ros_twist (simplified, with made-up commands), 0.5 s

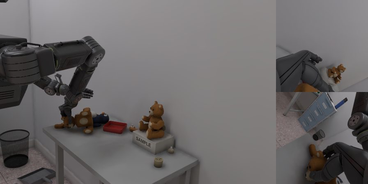R 464 134 61, 23 2 -97, 6 100 3, 49, tips 19 10 105, 17 72 105, 1 71 106, -11 66 102, -23 67 92. L 556 118 203, -11 -99 1, -98 11 13, 81, tips 12 11 103, 17 -86 105, 3 -90 105, -11 -90 102, -23 -88 85. Base. Camera -274 -940 562, 75 61 -25, 65 -76 6

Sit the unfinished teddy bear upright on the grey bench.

right_twist: {linear: {x: -0.021, y: 0.042, z: 0.008}, angular: {x: -0.05, y: -0.03, z: 0.11}}
right_gripper: {position: 0.034}
right_thumb: {thumb_x: -0.003, thumb_y: -0.007, thumb_z: 0.000}
right_index: {index_x: 0.000, index_y: 0.000, index_z: 0.000}
right_middle: {middle_x: 0.000, middle_y: 0.000, middle_z: 0.000}
right_ring: {ring_x: 0.000, ring_y: 0.000, ring_z: 0.000}
right_little: {little_x: 0.000, little_y: -0.002, little_z: 0.000}
left_twist: {linear: {x: 0.013, y: 0.029, z: 0.013}, angular: {x: -0.11, y: 0.03, z: 0.00}}
left_gripper: {position: 0.081}
left_thumb: {thumb_x: 0.000, thumb_y: 0.000, thumb_z: 0.000}
left_index: {index_x: 0.000, index_y: 0.000, index_z: 0.000}
left_middle: {middle_x: 0.000, middle_y: 0.000, middle_z: 0.000}
left_ring: {ring_x: 0.000, ring_y: 0.000, ring_z: 0.000}
left_little: {little_x: 0.000, little_y: 0.000, little_z: 0.000}
cmd_vel: {linear: {x: 0.000, y: 0.000}, angular: {z: 0.000}}
